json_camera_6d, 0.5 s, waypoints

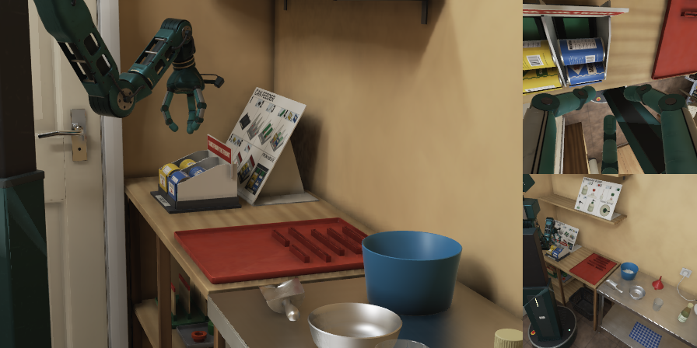R -193 -124 2247, 3 99 -12, -21 -11 -97, 43, tips 0 -30 153, 26 15 152, -26 15 153. Base. Camera 587, 1 -98 -22
{"arm": {"position": [-0.193, -0.124, 2.247], "rotation": [0.977, -0.058, -0.207, -0.213, -0.112, -0.971], "gripper": 0.043, "thumb": [0.000, -0.030, 0.153], "index": [0.026, 0.015, 0.152], "middle": [-0.026, 0.015, 0.153]}, "base": [0.000, 0.000, 0.000]}

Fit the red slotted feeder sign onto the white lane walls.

{"done": true}
